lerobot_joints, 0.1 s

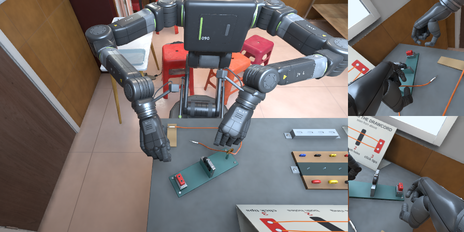R joints 97 45 -91 88 69 -38 48, 661 -148 68, 18 35 -92, 96 17 25, 6, tips 17 32 106, 18 62 108, 6 43 74, -10 40 66, -22 39 60. L joints 98 28 -86 93 65 -58 51, 593 9 71, 4 -17 -99, -91 39 -11, 6, tips 18 -32 106, 18 -62 108, 7 -43 74, -10 -40 66, -21 -39 59. Torso joints 203. Base. Camera 903 -95 593, -60 -8 -80, -10 99 -2
{"right_j1.pos": 97.2, "right_j2.pos": 44.8, "right_j3.pos": -90.5, "right_j4.pos": 88.3, "right_j5.pos": 68.8, "right_j6.pos": -37.8, "right_j7.pos": 48.1, "right_grip.pos": 6, "right_thumb_x.pos": 17.2, "right_thumb_y.pos": 31.7, "right_thumb_z.pos": 106.4, "right_index_x.pos": 18.1, "right_index_y.pos": 62.0, "right_index_z.pos": 108.0, "right_middle_x.pos": 6.4, "right_middle_y.pos": 43.4, "right_middle_z.pos": 73.7, "right_ring_x.pos": -9.6, "right_ring_y.pos": 40.0, "right_ring_z.pos": 65.7, "right_little_x.pos": -21.6, "right_little_y.pos": 38.9, "right_little_z.pos": 59.9, "left_j1.pos": 98.3, "left_j2.pos": 28.4, "left_j3.pos": -86.1, "left_j4.pos": 93.2, "left_j5.pos": 64.5, "left_j6.pos": -57.9, "left_j7.pos": 50.6, "left_grip.pos": 6, "left_thumb_x.pos": 17.6, "left_thumb_y.pos": -31.7, "left_thumb_z.pos": 106.1, "left_index_x.pos": 18.1, "left_index_y.pos": -62.3, "left_index_z.pos": 107.8, "left_middle_x.pos": 6.6, "left_middle_y.pos": -43.2, "left_middle_z.pos": 73.8, "left_ring_x.pos": -9.8, "left_ring_y.pos": -40.4, "left_ring_z.pos": 65.6, "left_little_x.pos": -21.4, "left_little_y.pos": -39.3, "left_little_z.pos": 59.3, "t1.pos": 202.5, "forward.pos": 0.0, "left.pos": 0.0, "turn_left.pos": 0.0}

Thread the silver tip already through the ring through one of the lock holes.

{"right_j1.pos": 93.5, "right_j2.pos": 45.2, "right_j3.pos": -86.1, "right_j4.pos": 79.2, "right_j5.pos": 89.8, "right_j6.pos": -29.4, "right_j7.pos": 21.8, "right_grip.pos": 7, "right_thumb_x.pos": 17.2, "right_thumb_y.pos": 31.2, "right_thumb_z.pos": 106.0, "right_index_x.pos": 18.1, "right_index_y.pos": 61.9, "right_index_z.pos": 107.9, "right_middle_x.pos": 6.4, "right_middle_y.pos": 43.7, "right_middle_z.pos": 73.7, "right_ring_x.pos": -9.6, "right_ring_y.pos": 39.9, "right_ring_z.pos": 65.7, "right_little_x.pos": -20.7, "right_little_y.pos": 38.6, "right_little_z.pos": 59.1, "left_j1.pos": 97.7, "left_j2.pos": 22.6, "left_j3.pos": -87.5, "left_j4.pos": 92.0, "left_j5.pos": 58.7, "left_j6.pos": -63.7, "left_j7.pos": 62.8, "left_grip.pos": 7, "left_thumb_x.pos": 17.5, "left_thumb_y.pos": -31.9, "left_thumb_z.pos": 106.1, "left_index_x.pos": 17.8, "left_index_y.pos": -61.4, "left_index_z.pos": 107.6, "left_middle_x.pos": 6.6, "left_middle_y.pos": -42.8, "left_middle_z.pos": 73.0, "left_ring_x.pos": -9.8, "left_ring_y.pos": -40.4, "left_ring_z.pos": 65.2, "left_little_x.pos": -21.2, "left_little_y.pos": -39.4, "left_little_z.pos": 58.9, "t1.pos": 202.5, "forward.pos": -0.1, "left.pos": 0.1, "turn_left.pos": 0.0}
